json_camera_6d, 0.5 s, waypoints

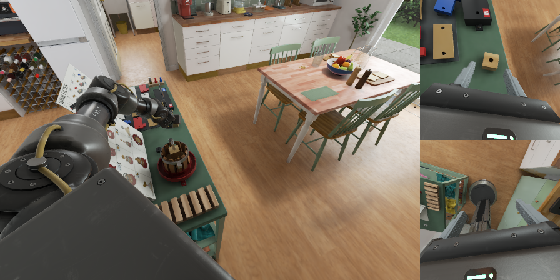R 338 169 176, 0 69 73, 78 45 -43, 110. L -212 -107 1027, -3 -3 100, 100 -3 3, 64. Base. Head 38 46. Camera 739, 0 -69 -72
{"right": {"position": [0.338, 0.169, 0.176], "rotation": [0.622, -0.568, 0.539, 0.783, 0.452, -0.428], "gripper": 0.110}, "left": {"position": [-0.212, -0.107, 1.027], "rotation": [-0.024, -0.999, -0.033, 0.999, -0.025, 0.032], "gripper": 0.064}, "base": [0.000, 0.000, 0.000], "head": [0.670, 0.811]}

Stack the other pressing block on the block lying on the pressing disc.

{"right": {"position": [0.338, 0.169, 0.176], "rotation": [0.622, -0.568, 0.539, 0.783, 0.452, -0.427], "gripper": 0.110}, "left": {"position": [-0.213, -0.108, 1.084], "rotation": [-0.031, -0.999, -0.032, 0.999, -0.032, 0.025], "gripper": 0.064}, "base": [0.000, 0.000, 0.000], "head": [0.669, 0.811]}
